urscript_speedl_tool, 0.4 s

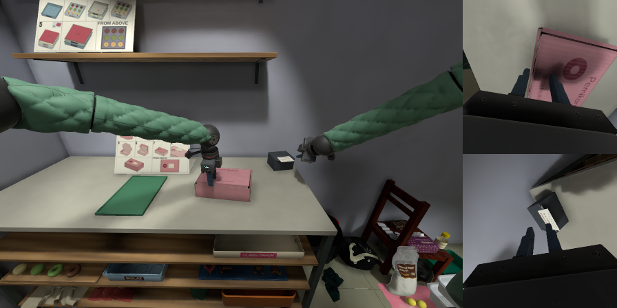R 343 363 790, -10 56 82, -22 79 -57, 24. L -83 417 631, 2 100 9, 17 -10 98, 40. Base. Camera 509, 0 42 91, 100 0 0

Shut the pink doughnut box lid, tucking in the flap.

speedl(in_tool([0.009, 0.000, 0.055, -0.06, -0.13, -0.69]), a=5) # right
rq_move(199) # right
speedl(in_tool([0.000, 0.000, 0.021, 0.23, 0.00, 0.00]), a=5) # left
rq_move(162) # left
set_base([0.000, 0.000, 0.000])
